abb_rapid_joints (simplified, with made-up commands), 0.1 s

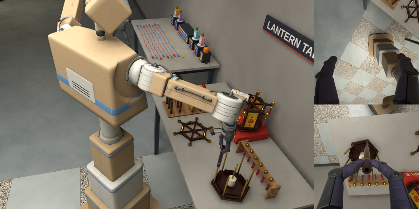R joints 70 79 -94 95 -68 -6 57, 279 -527 296, -1 -1 -100, 66 75 -1, 11, tips 0 -14 146, 0 14 146. L joints 132 38 -111 111 -84 32 -111, 352 279 572, 0 0 -100, 0 -100 0, 126, tips 0 75 146, 0 -74 147. Torso joints 760. Base. Camera -581 -834 1231, 60 51 -62, 67 -74 2
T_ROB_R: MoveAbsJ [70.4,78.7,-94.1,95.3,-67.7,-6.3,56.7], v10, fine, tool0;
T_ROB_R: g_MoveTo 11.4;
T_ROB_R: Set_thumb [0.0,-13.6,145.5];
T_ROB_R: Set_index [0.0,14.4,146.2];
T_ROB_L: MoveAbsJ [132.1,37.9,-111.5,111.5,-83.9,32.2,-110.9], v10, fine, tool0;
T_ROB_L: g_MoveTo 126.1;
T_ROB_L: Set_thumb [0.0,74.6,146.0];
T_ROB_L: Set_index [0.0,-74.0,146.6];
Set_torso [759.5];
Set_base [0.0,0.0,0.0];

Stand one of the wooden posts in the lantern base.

T_ROB_R: MoveAbsJ [64.9,75.4,-96.0,90.5,-60.1,-7.1,54.6], v300, fine, tool0;
T_ROB_R: g_MoveTo 0.0;
T_ROB_R: Set_thumb [0.0,-3.2,141.7];
T_ROB_R: Set_index [0.0,-1.4,139.4];
T_ROB_L: MoveAbsJ [132.1,37.8,-111.5,111.4,-83.9,32.2,-110.9], v10, fine, tool0;
